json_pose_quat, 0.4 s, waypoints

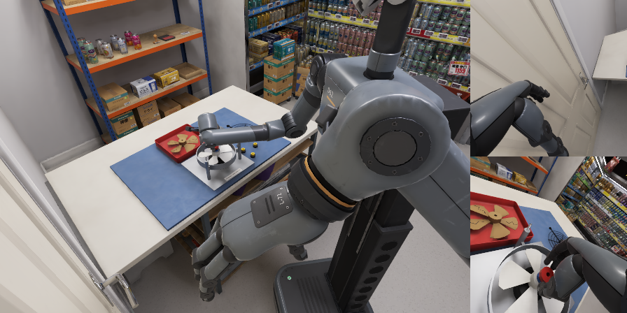R 465 -447 132, 1 1 -100, -35 -94 -1, 36, tips 17 20 123, 26 73 124, 6 73 125, -13 41 67. L 429 416 615, 0 0 -100, -100 0 0, 96, tips 17 13 122, 29 -106 123, 6 -107 125, -18 -107 121. Base. Camera 459 601 946, -6 -76 -65, -99 12 -5
{"right": {"position": [0.465, -0.447, 0.132], "rotation": [0.004, -0.984, 0.180, -0.006], "gripper": 0.036, "thumb": [0.017, 0.020, 0.123], "index": [0.026, 0.073, 0.124], "middle": [0.006, 0.073, 0.125], "ring": [-0.013, 0.041, 0.067]}, "left": {"position": [0.429, 0.416, 0.615], "rotation": [0.000, 0.707, -0.707, 0.000], "gripper": 0.096, "thumb": [0.017, 0.013, 0.122], "index": [0.029, -0.106, 0.123], "middle": [0.006, -0.107, 0.125], "ring": [-0.018, -0.107, 0.121]}, "base": [0.000, 0.000, 0.000]}

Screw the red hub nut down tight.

{"right": {"position": [0.465, -0.446, 0.131], "rotation": [0.005, -0.993, -0.117, -0.003], "index": [0.026, 0.072, 0.124], "middle": [0.006, 0.072, 0.125], "ring": [-0.013, 0.041, 0.066]}}
